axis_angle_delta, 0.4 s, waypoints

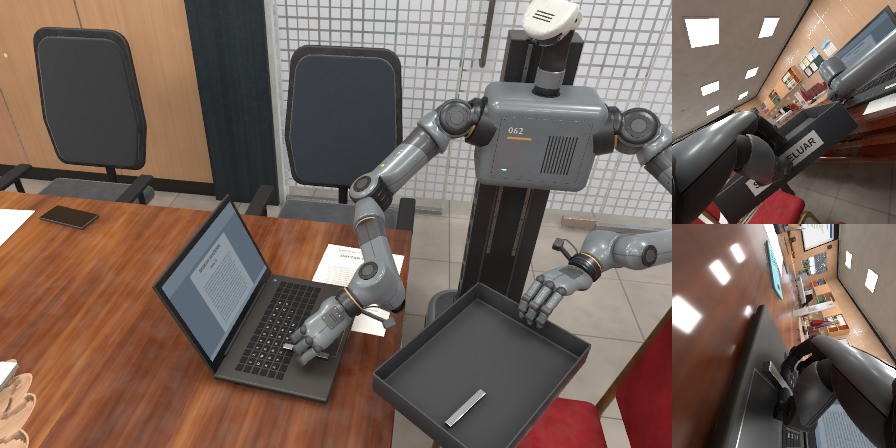R 669 -503 23, -6 -61 -79, 92 -34 20, 2, tips 17 31 107, 25 55 109, 6 44 67, -13 41 60. L 565 -43 104, 43 -42 -80, -58 55 -60, 1, tips 17 -43 122, 25 -62 123, 6 -58 124, -14 -59 120. Camera 1390 -298 874, -81 -14 -57, -17 98 0

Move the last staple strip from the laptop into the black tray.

right position: 0.0 0.0 0.2; rotation: -0.13 0.93 -0.34 0.1; gripper: 0.0; thumb: 0.1 0.6 -0.2; index: 0.0 -0.7 -0.4; middle: 0.0 0.0 -0.4; ring: 0.0 0.1 -0.2
left position: 0.0 0.0 0.1; rotation: -0.57 -0.82 -0.01 1.1; gripper: 0.0; thumb: 0.4 -2.9 -1.5; index: -0.1 1.8 -0.7; middle: 0.0 1.3 -0.8; ring: 0.0 0.4 -0.2
